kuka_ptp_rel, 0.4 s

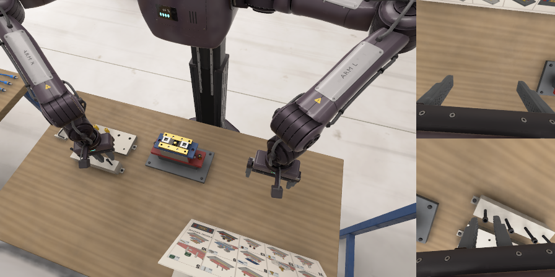R joints 95 33 -126 92 -57 3 -62, 484 -187 90, 0 0 -100, 51 -86 0, 26. L joints 112 69 -129 108 -70 2 -53, 424 362 172, 0 0 -100, 1 -100 0, 110. Torso joints 870. Base. Camera 709 287 857, -46 -18 -87, -31 95 -3

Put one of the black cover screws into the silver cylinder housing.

R: PTP_REL {A1 -0.20, A2 -0.01, A3 0.18, A4 -0.13, A5 -0.17, A6 -0.02, A7 -0.10}
R: GRIP(0.0)
L: PTP_REL {A1 0.05, A2 0.01, A3 0.01, A4 -0.02, A5 -0.06, A6 0.05, A7 -0.03}
